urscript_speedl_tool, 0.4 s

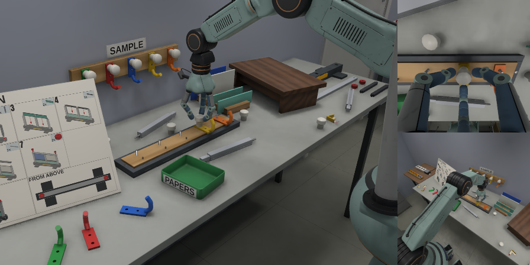R 24 589 1239, 1 100 0, 96 -1 28, 36, tips 0 -26 147, 22 13 147, -23 13 147. Base. Camera 662, 2 47 88, 100 -4 0

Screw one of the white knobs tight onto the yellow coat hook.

speedl(in_tool([-0.001, -0.001, 0.000, 0.00, 0.01, -2.13]), a=5)
rq_move(190)
set_thumb([0.000, 0.000, 0.000])
set_index([0.000, 0.000, 0.000])
set_middle([0.000, 0.000, 0.000])
set_base([0.000, 0.000, 0.000])
